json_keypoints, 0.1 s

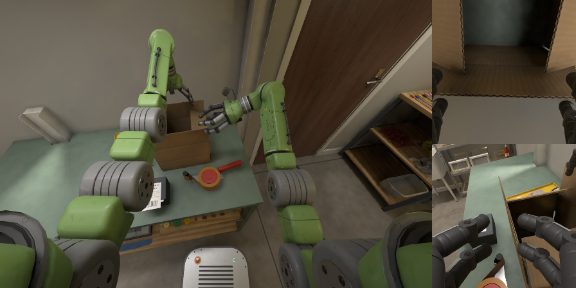R 543 43 1191, -11 90 -42, 99 5 -15, 29, tips 19 -23 147, 18 23 146, -18 23 147, -18 -22 146. L 719 185 1145, 3 0 -100, -21 98 -1, 126, tips 18 75 146, 18 -74 147, -18 -74 146, -18 74 147. Base. Head 0 52. Camera 113 -1 1616, 61 0 -79, 0 -100 0
{"right": {"points": [556.6, -64.9, 1240.9, 518.8, 41.9, 1194.4, 567.4, 44.5, 1187.0], "thumb": [18.7, -22.6, 146.9], "index": [18.4, 22.7, 146.5], "middle": [-18.4, 22.9, 146.6], "ring": [-18.4, -22.4, 146.4]}, "left": {"points": [715.1, 184.9, 1264.9, 704.1, 256.5, 1144.5, 734.3, 113.6, 1145.4], "thumb": [18.0, 74.5, 146.5], "index": [18.4, -74.3, 146.7], "middle": [-18.4, -73.8, 146.3], "ring": [-18.4, 74.0, 146.8]}, "base": [0.0, 0.0, 0.000], "head": [-0.001, 0.908]}

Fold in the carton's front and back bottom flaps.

{"right": {"points": [530.5, -72.1, 1236.1, 493.2, 37.1, 1195.1, 541.5, 39.4, 1186.8], "index": [18.4, 23.0, 146.5], "middle": [-18.4, 22.9, 146.5], "ring": [-18.4, -22.7, 146.5]}, "left": {"points": [713.2, 186.0, 1235.6, 702.7, 257.0, 1114.9, 733.7, 114.2, 1116.6], "thumb": [18.4, 74.1, 146.5], "index": [18.4, -74.2, 146.8], "middle": [-18.4, -73.5, 146.4], "ring": [-18.4, 74.0, 146.9]}, "base": [-0.2, -0.3, -0.001], "head": [-0.004, 0.907]}
